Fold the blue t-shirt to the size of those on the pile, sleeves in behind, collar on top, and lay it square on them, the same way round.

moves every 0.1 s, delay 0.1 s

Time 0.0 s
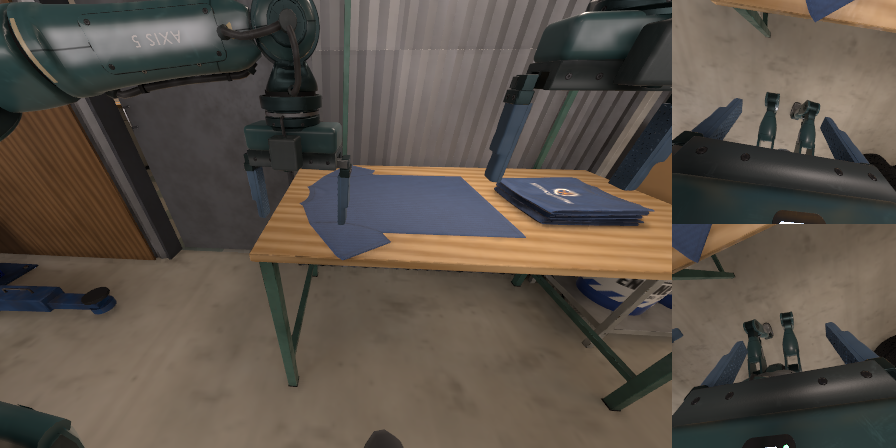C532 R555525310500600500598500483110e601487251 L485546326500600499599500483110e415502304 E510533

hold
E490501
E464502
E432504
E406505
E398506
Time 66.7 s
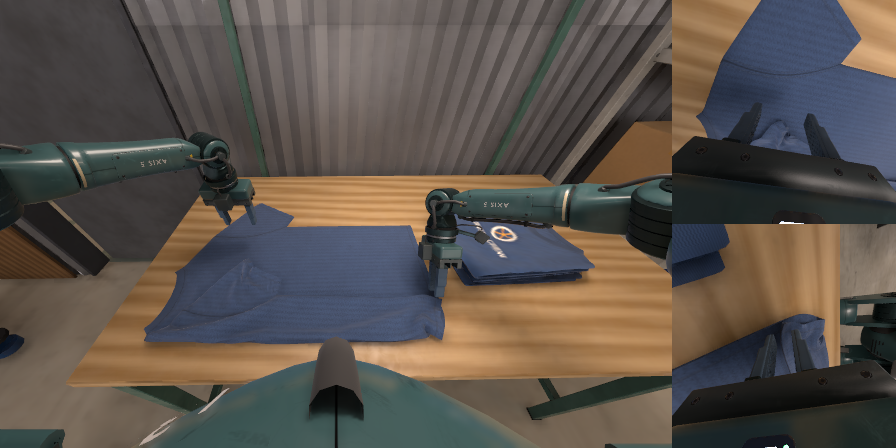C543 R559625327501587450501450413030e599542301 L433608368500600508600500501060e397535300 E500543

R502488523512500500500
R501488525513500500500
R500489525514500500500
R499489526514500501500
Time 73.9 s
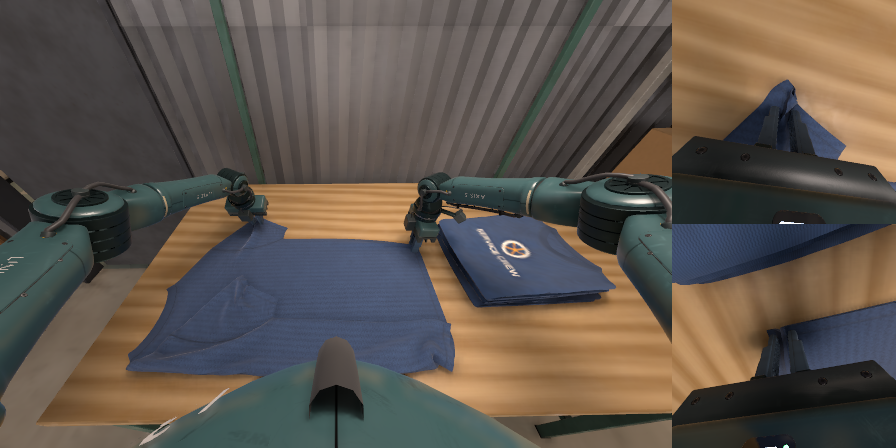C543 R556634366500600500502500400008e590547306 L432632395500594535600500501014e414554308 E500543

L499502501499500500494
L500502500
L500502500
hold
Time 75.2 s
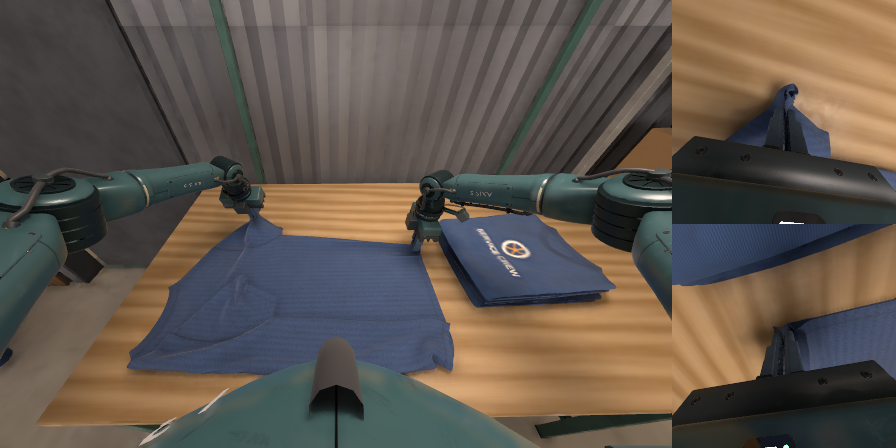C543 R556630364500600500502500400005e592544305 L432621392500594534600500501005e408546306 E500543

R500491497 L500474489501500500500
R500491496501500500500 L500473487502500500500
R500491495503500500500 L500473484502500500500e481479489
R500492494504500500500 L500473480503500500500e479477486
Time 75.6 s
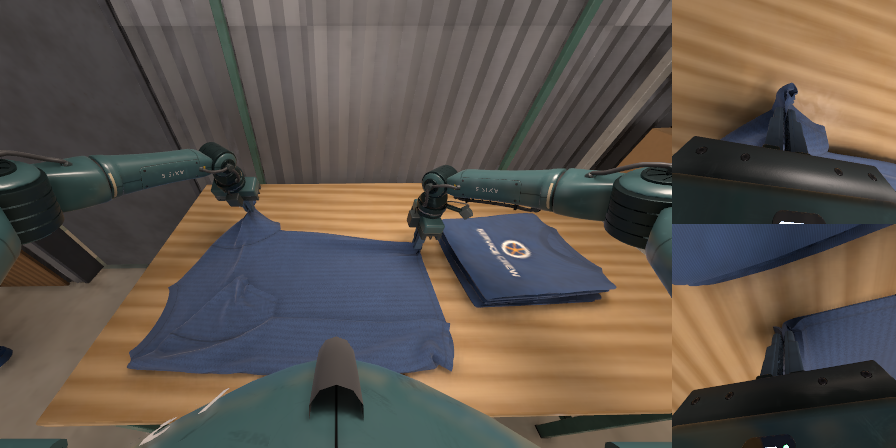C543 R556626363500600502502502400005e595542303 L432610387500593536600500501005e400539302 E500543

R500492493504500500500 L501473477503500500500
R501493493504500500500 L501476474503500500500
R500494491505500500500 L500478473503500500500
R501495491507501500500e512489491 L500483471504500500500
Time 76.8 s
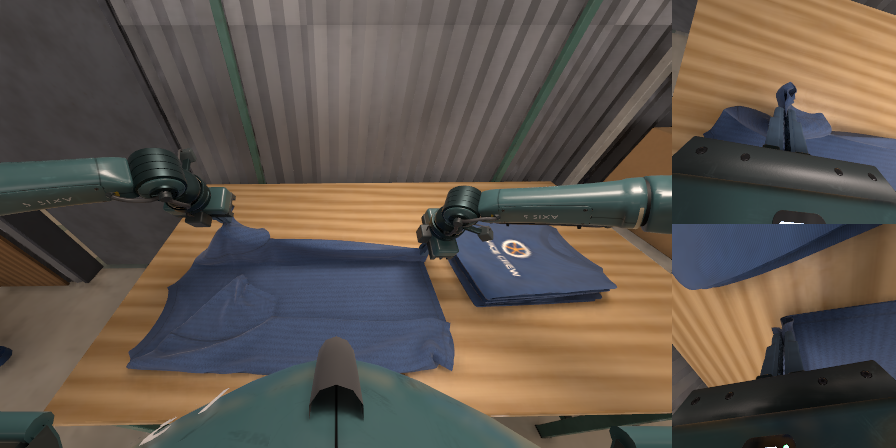C543 R556621352499594534501534406004e610535292 L433593351499585553600500501005e375530276 E500543

R500502493507500500500 L500505477504500500500
R500502494507500500500 L500506480503500500500
R500502494507500500500 L500507482503500500500
R500502495506500500500 L500507484503500500500e494503490
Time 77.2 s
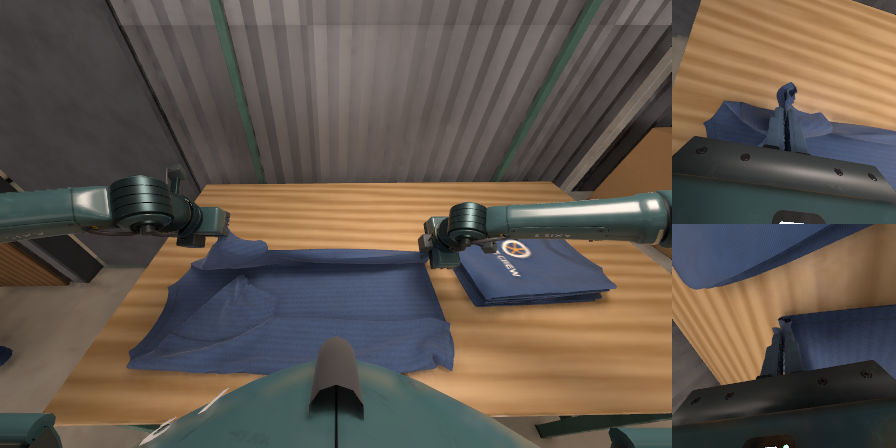C543 R556622349499590543501543410004e613536289 L433595342500582557600500501005e372533271 E500543

R500502496504500500500 L500506486
R500501498503500500500 L500504492501500500500
L500502497
hold
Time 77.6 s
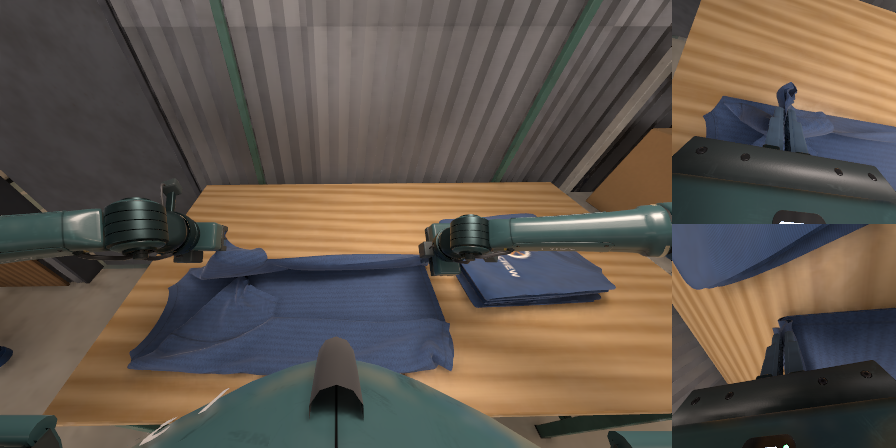C543 R556623348499588547501547412004e614538288 L433598338500581559600500501005e371534268 E500543

hold
hold
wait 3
R500501499501500500500 L500504496
R500501498502500500500 L500507492
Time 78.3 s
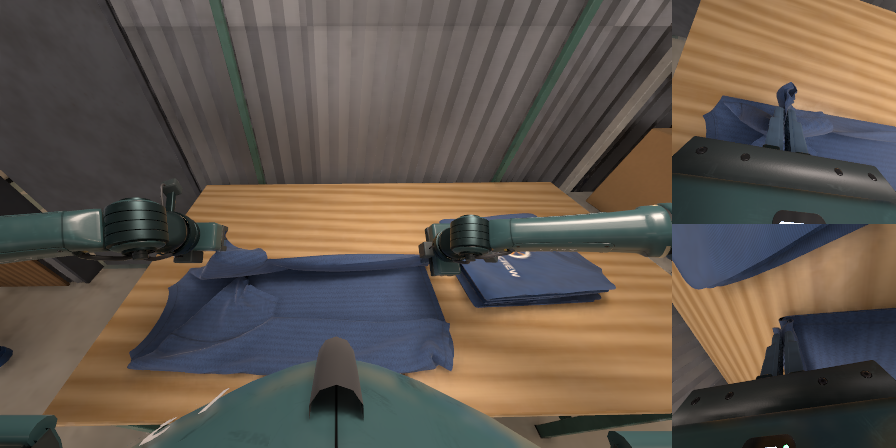C543 R556623348499588547501547412004e614538288 L433598338500581559600500501005e371534269 E500543

R501502496504500500500 L500511489
R501503495505500500500 L500514487
R501504494505500500500 L500517486
R501504495505500500500 L500518485
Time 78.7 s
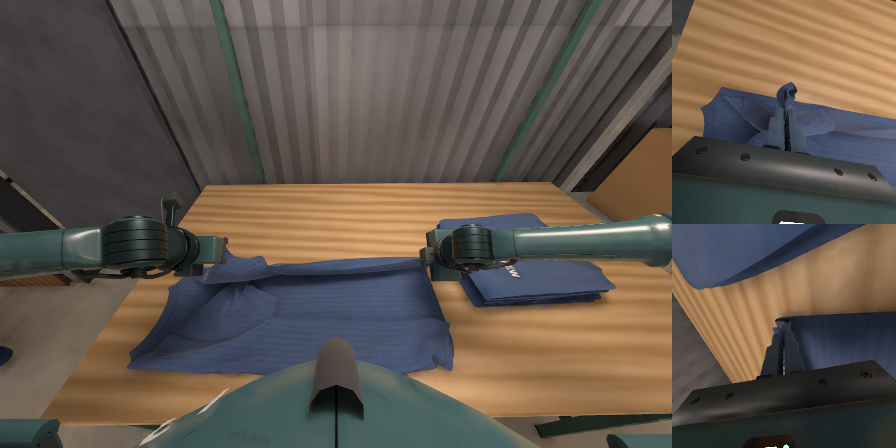C543 R557624346499585553501553415004e616540286 L433604333500581559600500501005e370537267 E500543

R501504494506500500500 L500519485
R501504494506501500500 L500520485
R501505494506501500500 L500520487
R500505495506500500500 L500521488
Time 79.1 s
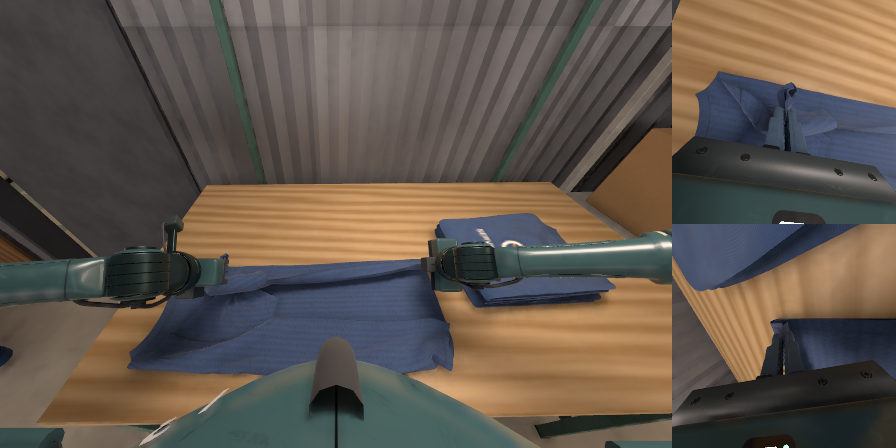C543 R557626344499580560501560420004e617544284 L433612327500581559600499501005e369540266 E500543

R500506494505500500500e502506497 L500520489e500512499
R500505495504500500500e504508495 L500518491
R500504496503500500500e504510494 L500515493
R501504497503500500500e503511494 L500512495
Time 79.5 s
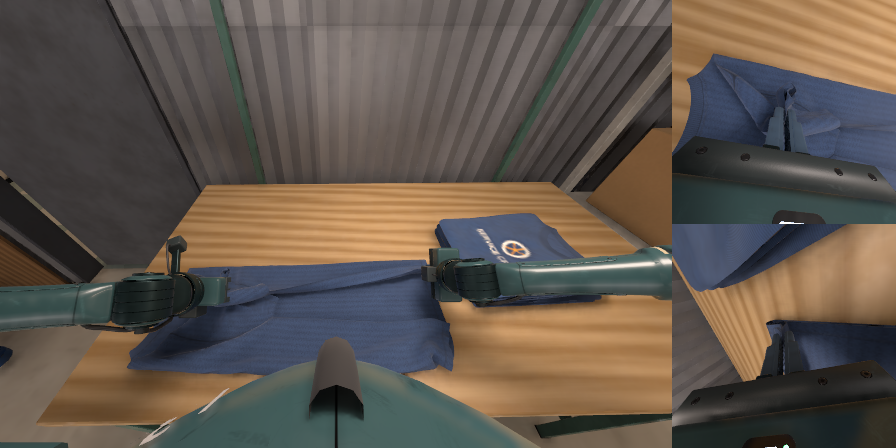C543 R557628341499577564501564423004e618547282 L433619323500581559600499501005e369544265 E500543

Re503505496 L500507496
hold
hold
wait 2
R500501499 L500503498499500501500
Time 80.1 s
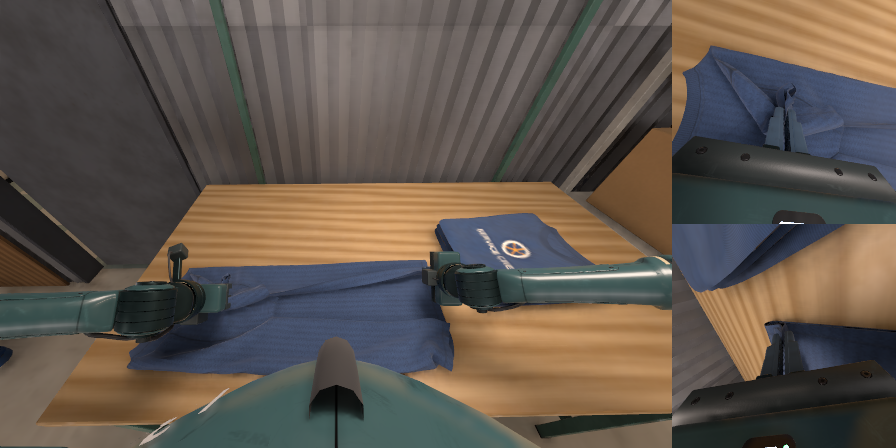C543 R557628341499576566501566425004e619549281 L433621322500581558600499501005e369545266 E500543

R500501499499500500500 L500506495498500501500
R500502498498500500500 L500509492497500500500
R500502498498500500500 L500509491496500500500
R500503498498500500500 L500509491496500500500e499506497
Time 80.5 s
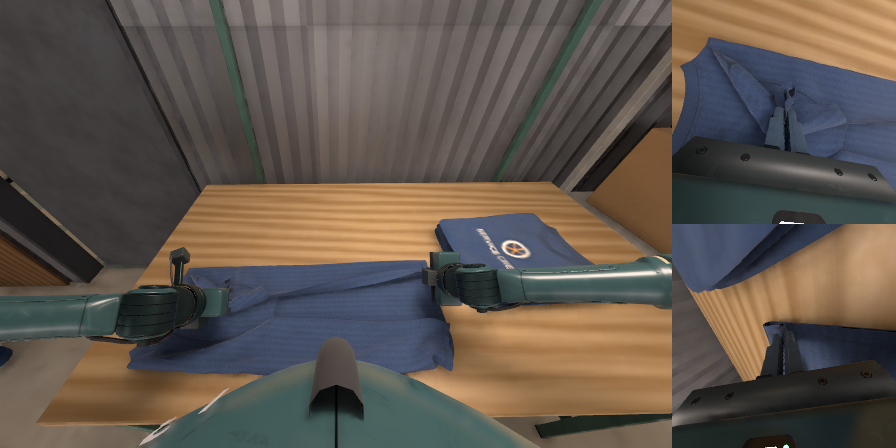C543 R557629340499577564501564423004e619549281 L433624319499583555600500501005e369546266 E500543

L500507492497500500500
hold
L500501499
hold
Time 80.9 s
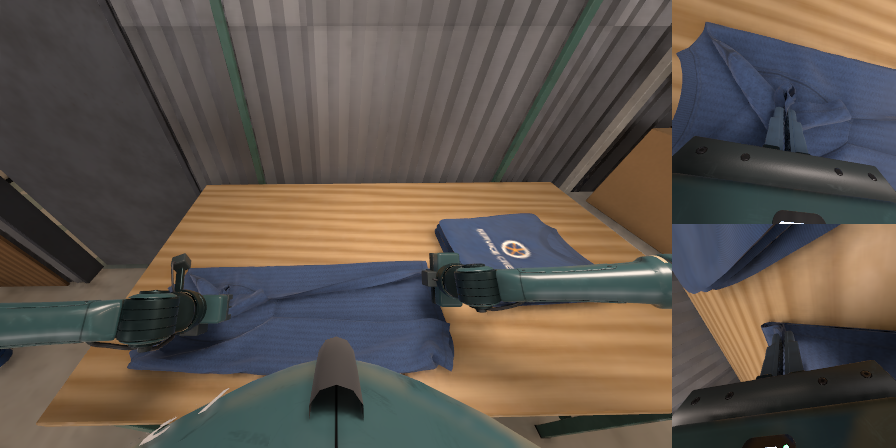C543 R557629340499578563501563422004e619549281 L433626317499585553600500501005e369547265 E500543

hold
R500499498500500500517 L500500500500500500540
R500498497 L500500500500500500540
R501496497 L500500500500500500540
R500496498 L500500500500500500533
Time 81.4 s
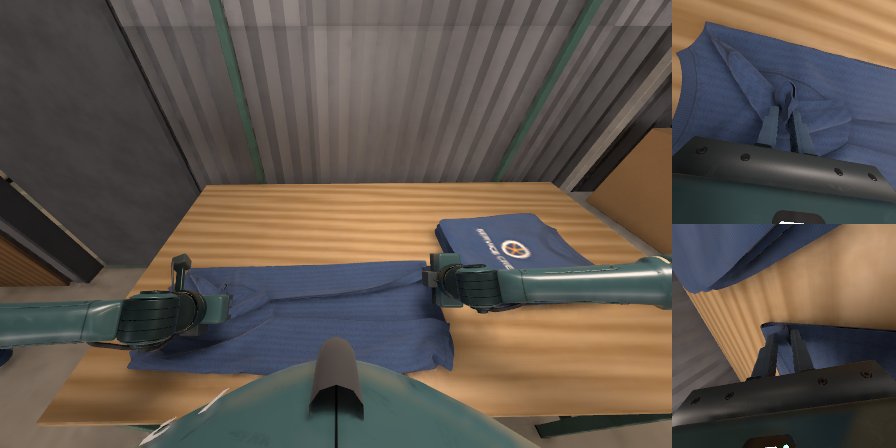C543 R557629339499578563501563422021e619548281 L433626317499585553600500501026e369547265 E500543

hold
hold
hold
hold
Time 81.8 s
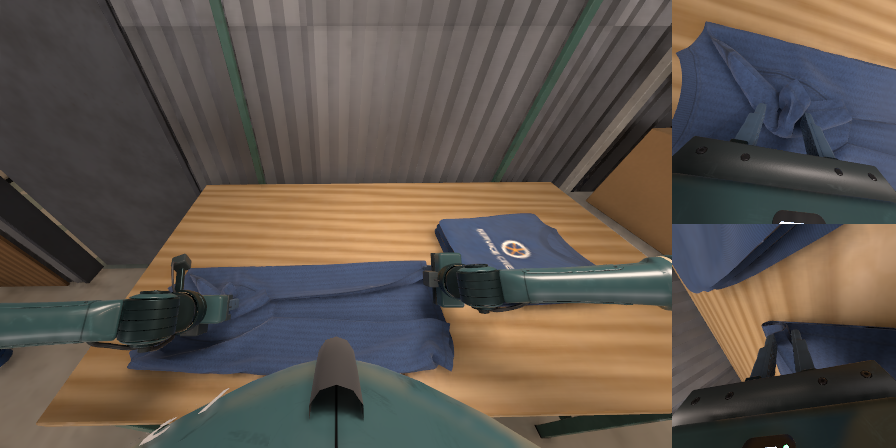C543 R557628339499578563501563422021e619548280 L433626317499585553600500501050e369547265 E500543

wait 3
R500501495497500500508 L500500497498500500500
R500502490494500500500 L500500494497500500500
R501502487492500499500 L501499492496500500500
R500501486491500499500 L501499491495500500500
R500501485490500500500 L500498491494500500500
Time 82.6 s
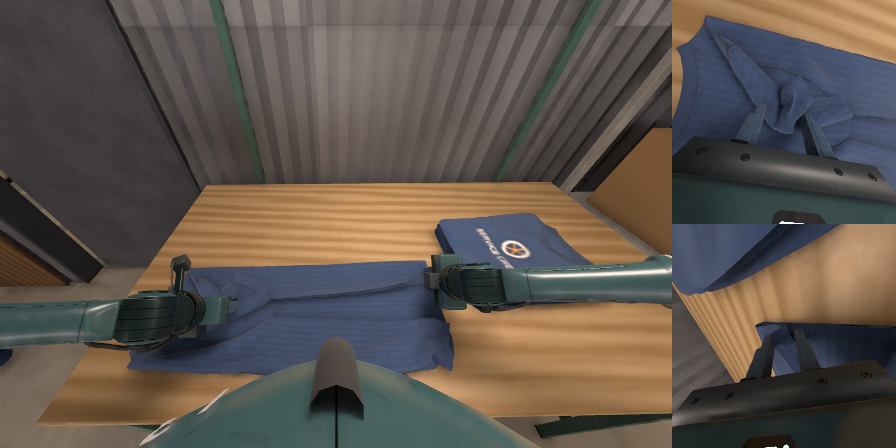C543 R557629335499583556501556417029e620547280 L434626314499587549600500501050e369547265 E500543

R500499484489499500500 L500498491493500500500
R500493483489497499500 L500498490492500500500
R499486483490495498500 L500497490492500500500
R500481486491494497500 L499494489493500500500
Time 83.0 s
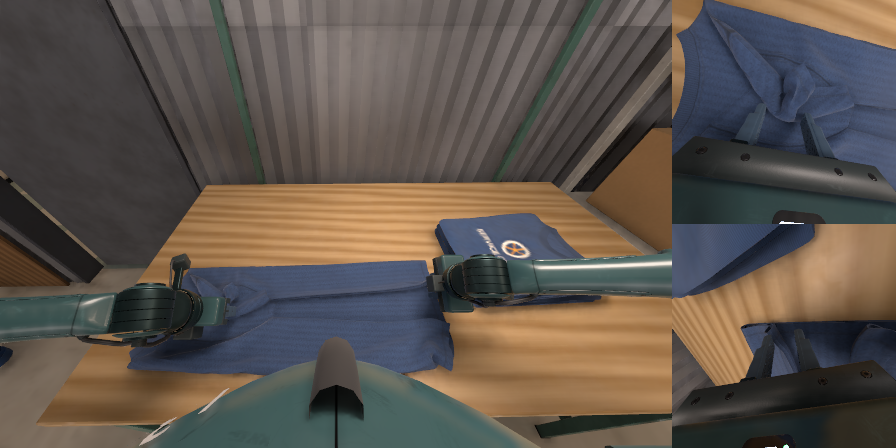C543 R557627328499590543504543410029e621543279 L433625310499592540600500501050e369545264 E500543

R500478491491493496500 L499491489493500499500
R499478496495489495500e499483500 L499488490493500499500
R498479500498486495500 L498485491493500500500
R497481502500485494500 L499483492493500500500
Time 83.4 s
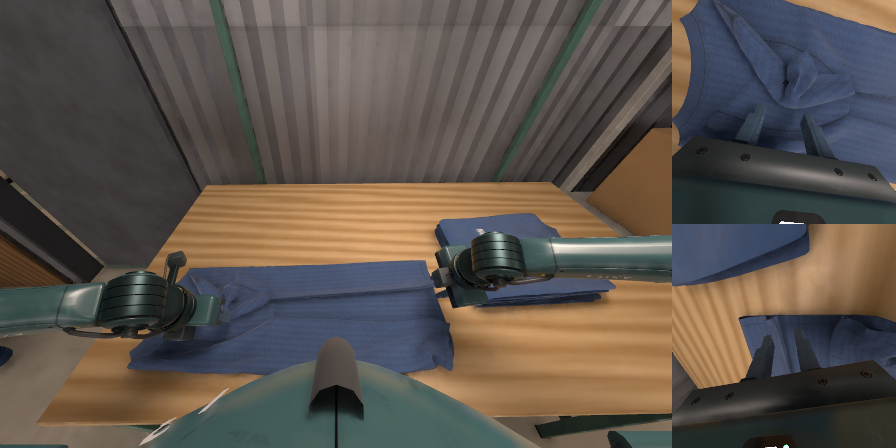C543 R557618325499594535519534408029e621536278 L433621306500595531600500501050e368543261 E500543

R496482503501485494500 L499482495493500500500
R495483506501484494500 L497483499494500500500
R495483508501485494500 L494484501496500500500
R494485510501486494500 L492484501497499500500
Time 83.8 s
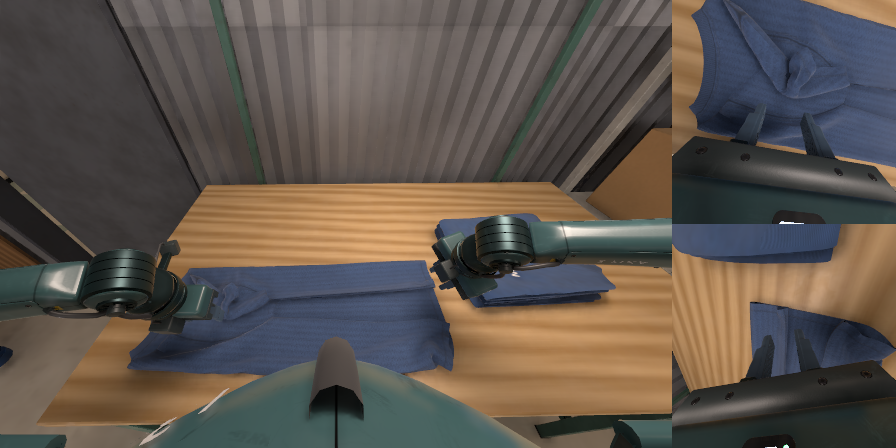C543 R555611327500594535541532415029e620532279 L432613304500598522600500501050e367541259 E500543

R493486512501487495500 L490484502497499500500
R493487514501487495500 L489485503497500500500
R493488515500488496500 L488485504497500500500
R493490516500489496500e490489510 L488486505497500500500
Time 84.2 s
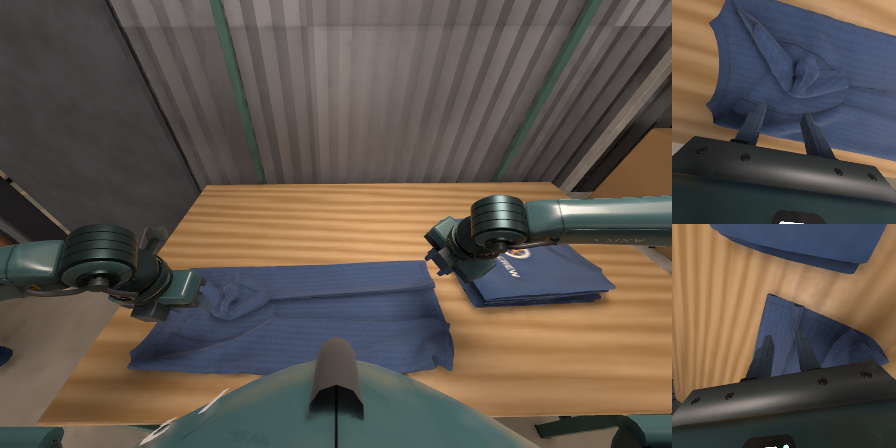C543 R553605332500593537559530425029e617529282 L428607305500598518600500502050e366539255 E500543

R494491516501491496500 L489488505497500500500
R494493515501492497500 L490490505
R495495513500493498500 L492491504499500500500
R498497508500496499500 L495494503499500500500
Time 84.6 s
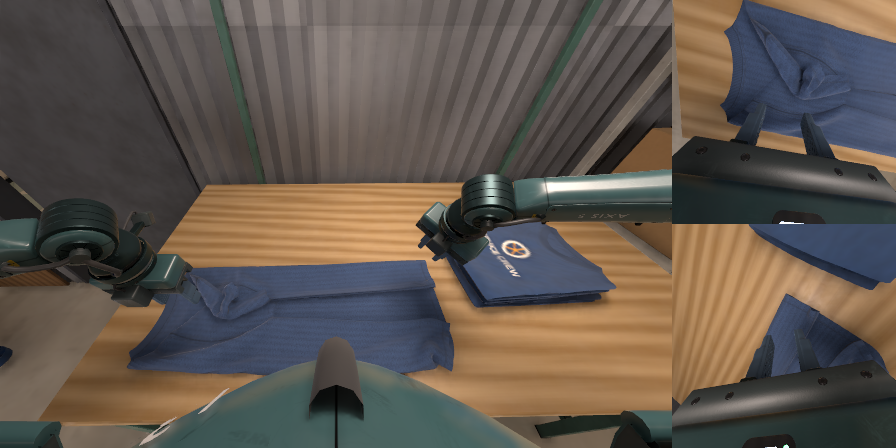C543 R550601338499593537570527434029e614526286 L424602307500599515600499502050e365539252 E500543

R499499503
L500500500
hold
hold
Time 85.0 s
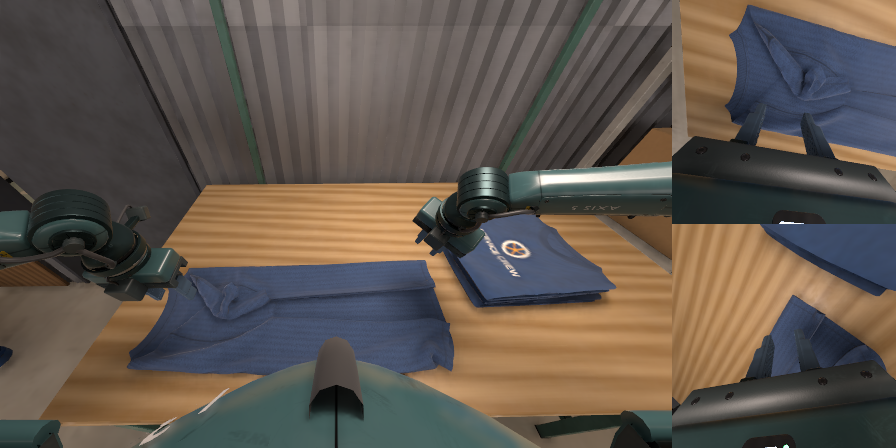C543 R550601340499593537572527435029e614525286 L423601308500599514600499502050e365539252 E500543

hold
B500501502
B499506510
B498513521
B497519532
B496525541
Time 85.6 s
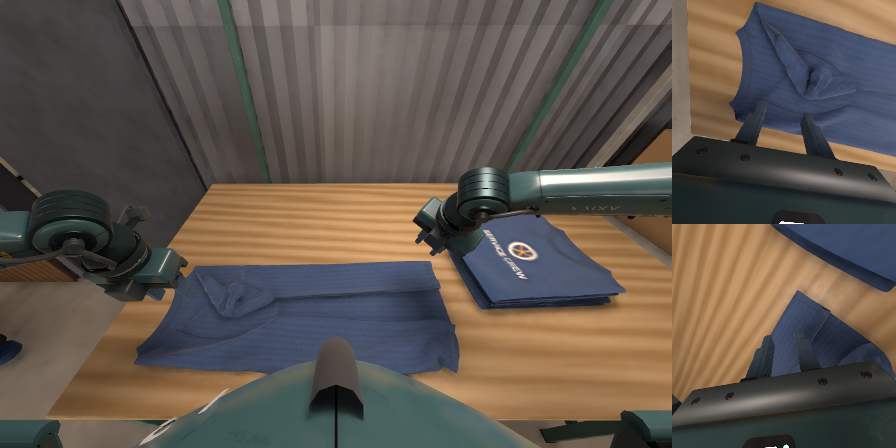C543 R549601340499593537571527435029e611525287 L423601308500599514600500502050e363539250 E500543

B495530549
B495533555
B494535560
B494536561
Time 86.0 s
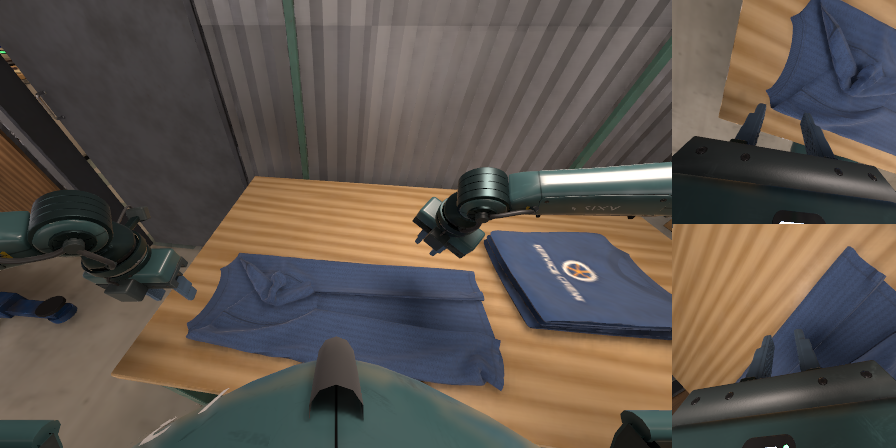C543 R550601340499593537571527435029e610525288 L423601308500599514600499502050e363539249 E500543

B493536560
B494534557
B495530552
B496526545
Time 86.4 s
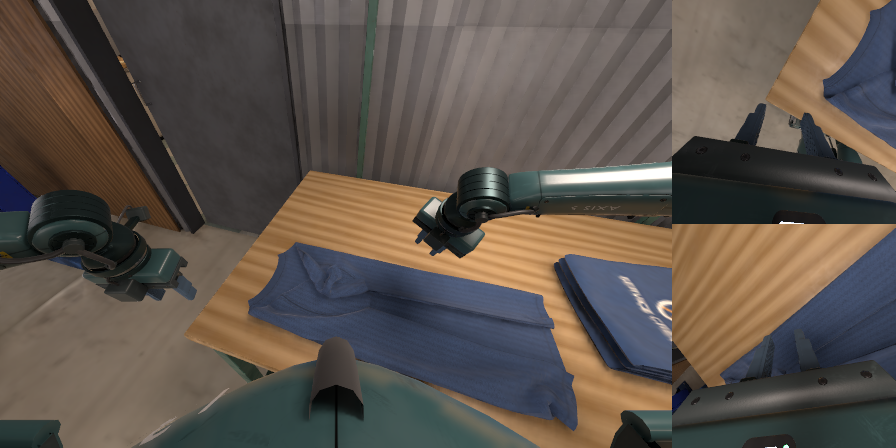C543 R550601340499593537571526435029e611525288 L423601308500599514600499502050e363539250 E500543

B497521535
B498515526
B499508514
hold
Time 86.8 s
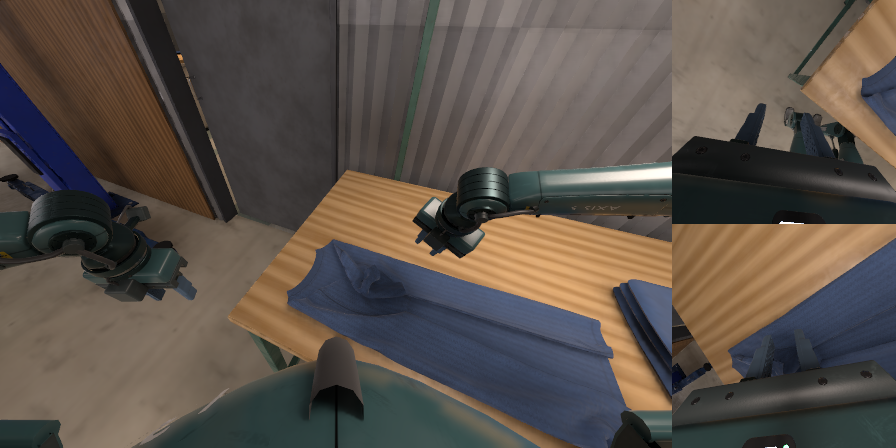C543 R550601340499593537571526435029e614525286 L423601308501599514600499502050e365539252 E500543

hold
hold
hold
hold
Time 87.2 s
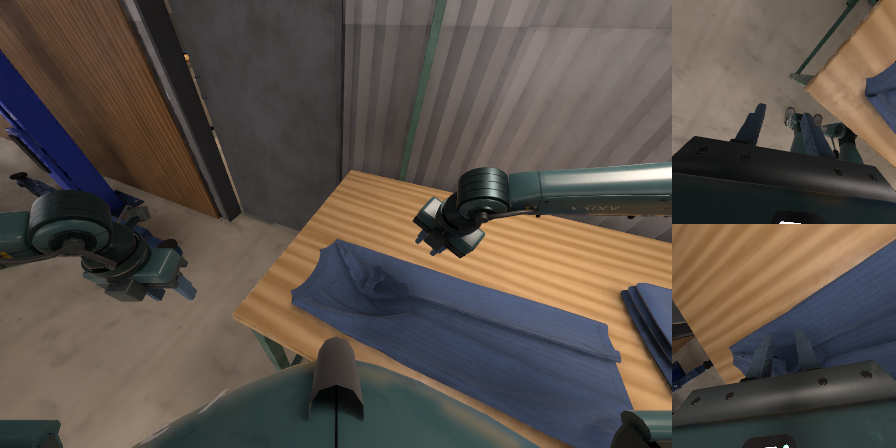C543 R550601340499593537571527435029e614525286 L423601308500599514600499502050e365539252 E500543

E493502
E470507
E440514
E415519
E408520
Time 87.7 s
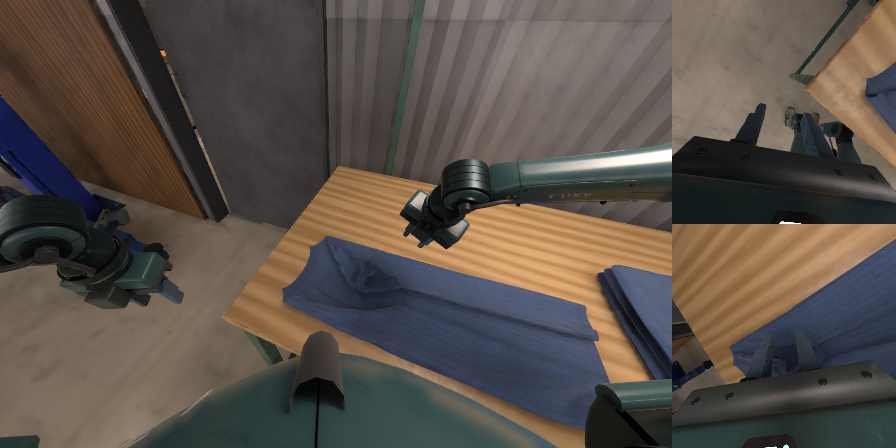C544 R534600346494593537580527446029e605525302 L413600297498599514599499515050e363538234 E492545

E425516
hold
hold
hold
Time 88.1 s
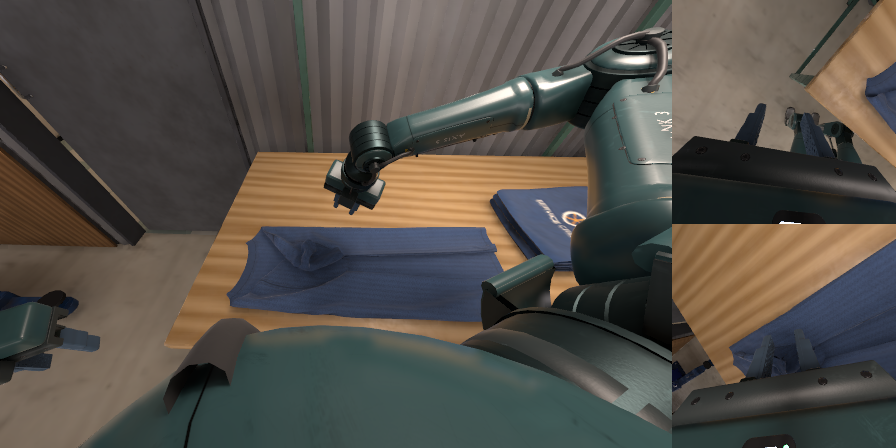C548 R499599352483593533592527472029e580524331 L397599270494599513590499544050e369537195 E475548

hold
hold
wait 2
R493500501500499499518 L505500505500502500500
R486500502499498497500 L511501510500503500500
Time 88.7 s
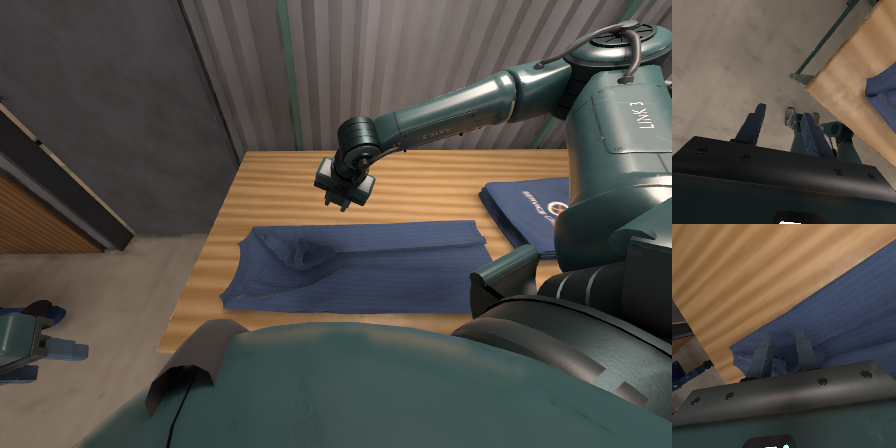C548 R497599352483593533593527473029e577523332 L397599269494599513589499545050e369537194 E474549

R480501503499497496500 L515502514500505500500
R477502504498496496500 L517502516500506500500
R474504504498496496500 L520503518500506499500
R471505504498496495500 L523505520500507499500
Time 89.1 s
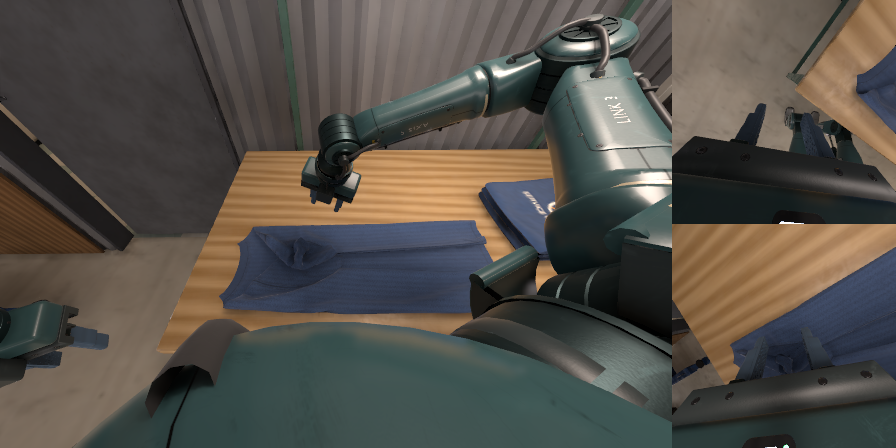C548 R489600354487594530595521477047e566523336 L403600274495599513592500538050e367535205 E474549

R469507504499495494500 L525507522500508499500
R468508504498495494500 L526509523501509500500
R468510503498495494500 L528510523501509500500e504498542
R467510504498494494500 L529511523500509499500e505498541
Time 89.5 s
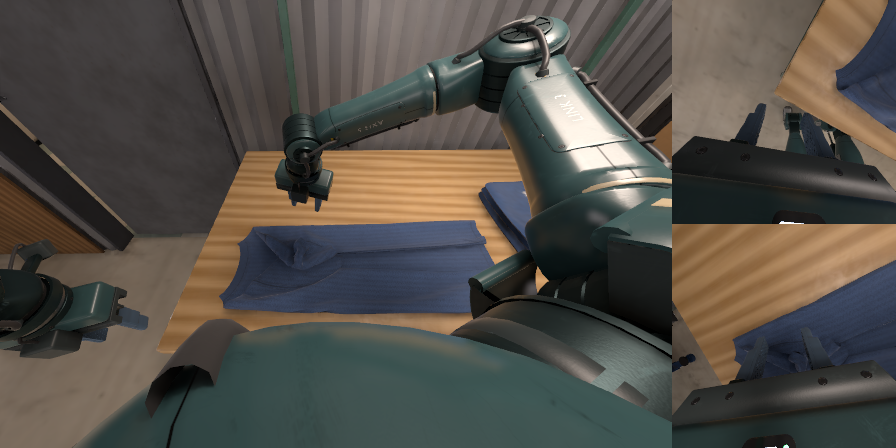C548 R476603355493596527598512483047e549524338 L414603283497599514596499527050e368535222 E474549

R467512504498494494500 L529512523500509499500e508502541
R468512504498494494500 L528513522500509499500e510505539
R469515502497495495500 L528515521500508500500e512506539
R470516502496495497500 L528516521501507501500e514507538
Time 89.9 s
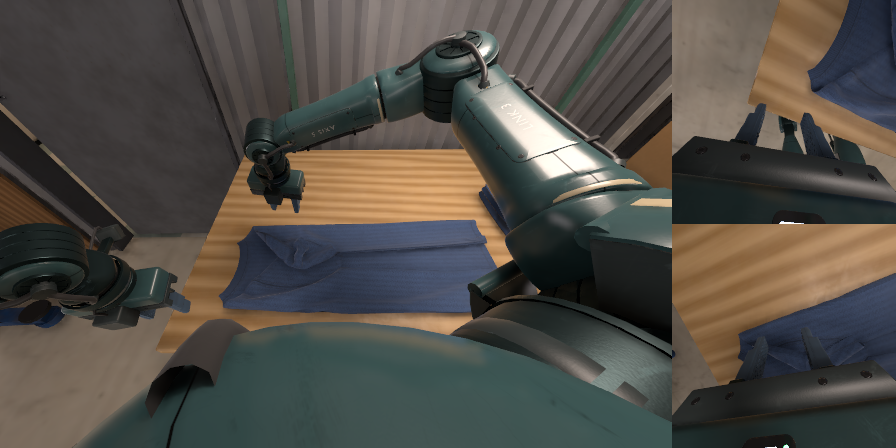C548 R462607357499597524600503491047e532528337 L426607293500599513599498515050e372535239 E474549

R473519502496495498500e468518494 L527518519501506501500e514509536
R476520502496496498500e471519493 L524519517500505500500e514510532
R478519501496497498500e473517491 L522518515500505500500
R482521500497497498500 L519519512500504501500
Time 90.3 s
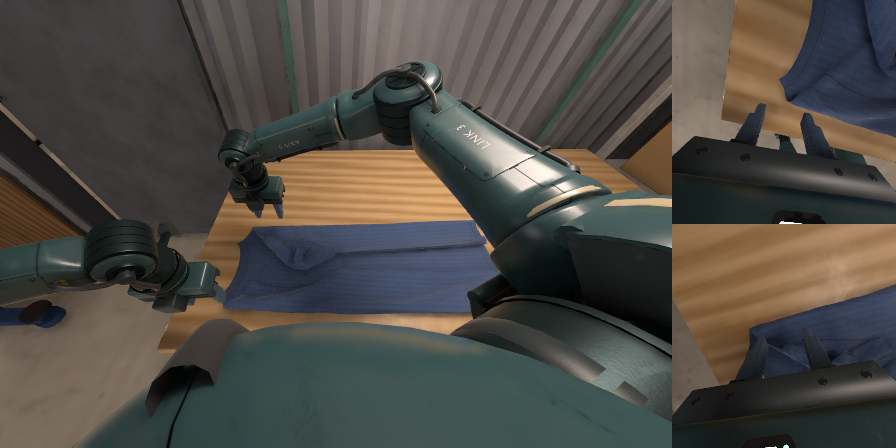C548 R451616357502598517600499497047e519537334 L436616300500599514600499506050e378540253 E474549

R485517501498497499500 L516515511501504501500
R487514501498497499500 L514513509
R492508501 L508508505500502500500
R497503500
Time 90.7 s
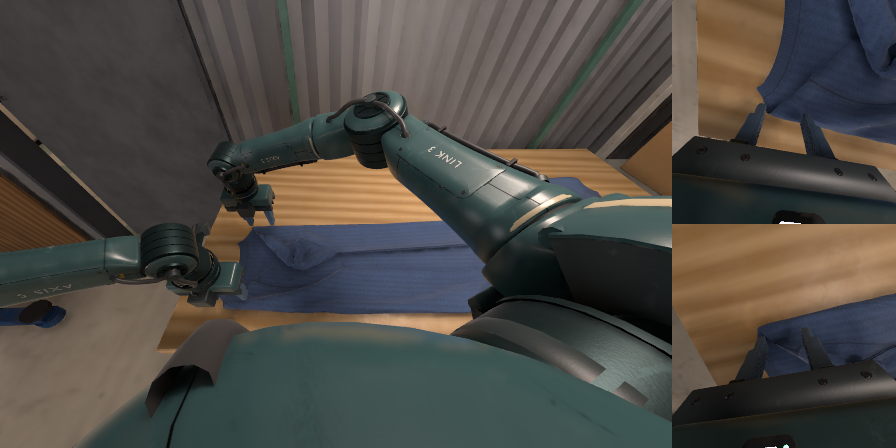C548 R445622357504599514600496501047e512543331 L443622304499599514600500502050e383543259 E474549

hold
L500499500
hold
hold
hold
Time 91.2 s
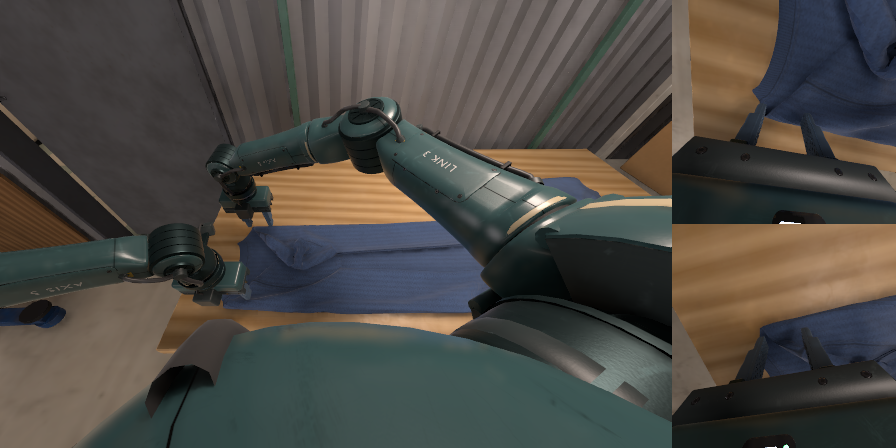C548 R445623357503599514600496501047e512543331 L443622305500599514600500501050e383543259 E474549

R500500501
hold
R500500500
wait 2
R500502500 L500503500
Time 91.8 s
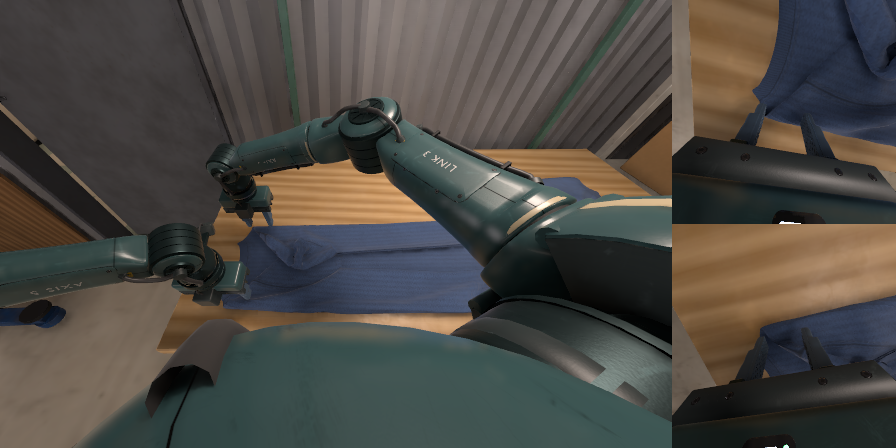C548 R445623357503599514600496501047e512543331 L443622305500599514600500501050e383543259 E474549

R500505500 L500505500
R500508500 L501508500
R500509500 L500509500
R500510500 L500510500
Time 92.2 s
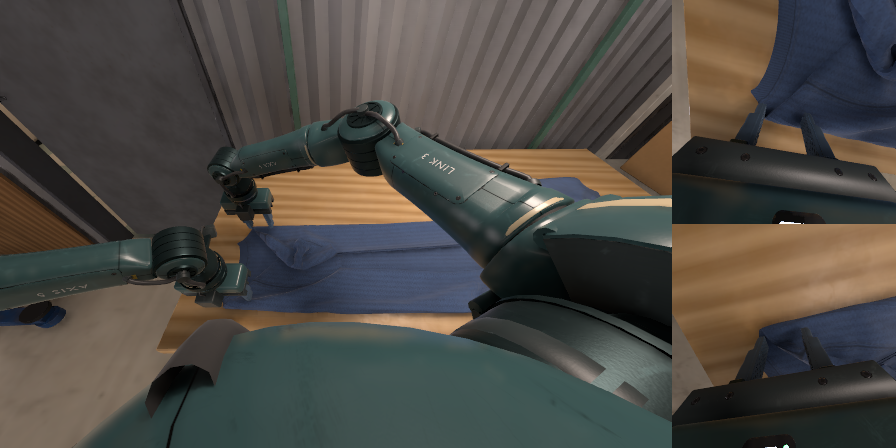C548 R445625357503599514600496501047e511544330 L443625305500599514600500501050e383545259 E474549

R500510500 L500510501
R501510500 L501510501
R501509500 L501509500
R500508500 L500508500
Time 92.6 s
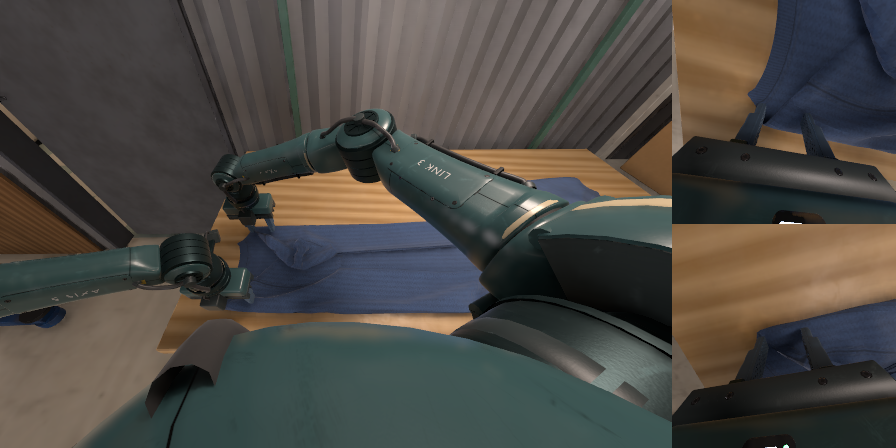C548 R445629357503599514600496501047e511547330 L443629305500599514600500501050e384547260 E474549

R499506500 L500506500
R500504500 L500504500
L500501500500500500497
L500501500500500500496
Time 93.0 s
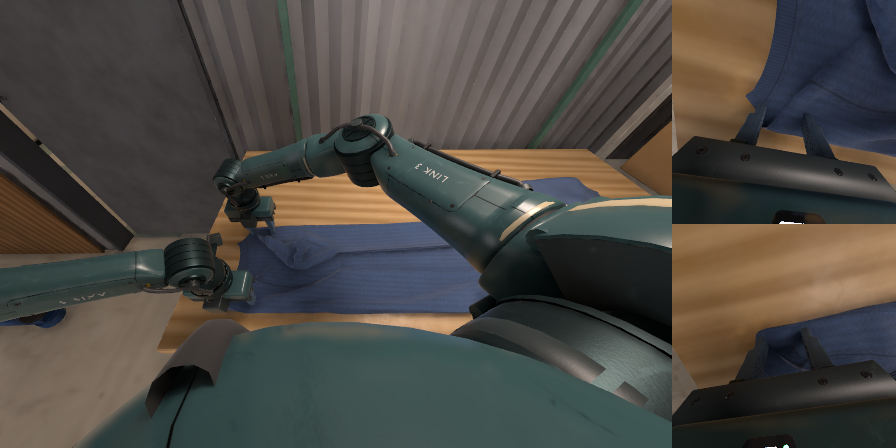C548 R445631357503599514600496501047e510548330 L443630305500599514600500501047e384548260 E474549

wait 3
R500501500
R500502500 L499502500
L499503500500500500503
hold
hold
